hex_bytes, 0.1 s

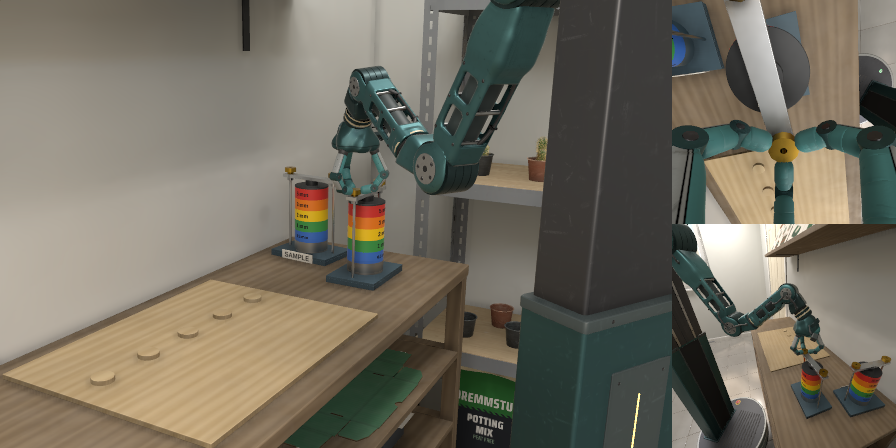R 44 306 1450, 0 100 0, 33 0 -95, 24, tips 0 -21 135, 17 10 136, -17 10 136. Base. Camera 509, 0 25 97, 100 -2 0

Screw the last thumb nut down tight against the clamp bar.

800800800800800800F248008008007EF7F47E881D7F47E8800800800
